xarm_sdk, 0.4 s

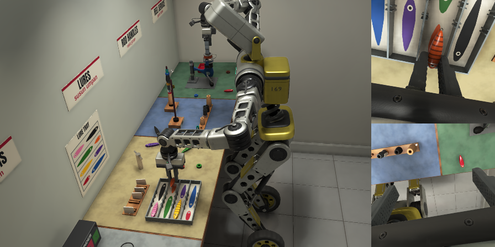R 272 -298 328, 0 0 -100, 0 -100 0, 110. L 361 445 47, 0 0 -100, 100 -4 0, 16. Base. Camera 41 1533 1033, 18 -82 -54, -98 -15 -10
right.set_servo_cartesian([271.7, -298.0, 328.3, -179.9, 0.0, 0.0])
right.set_gripper_position(850)
left.set_servo_cartesian([361.4, 445.4, 47.1, 179.9, 0.2, 87.5])
left.set_gripper_position(126)
base.move(0.0, 0.0, 0.0)

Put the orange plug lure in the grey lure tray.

right.set_servo_cartesian([271.8, -297.8, 328.3, -179.9, 0.0, 0.0])
left.set_servo_cartesian([360.6, 445.0, 26.2, 180.0, -0.2, 87.5])
left.set_gripper_position(79)
base.move(-0.3, 0.0, 0.0)
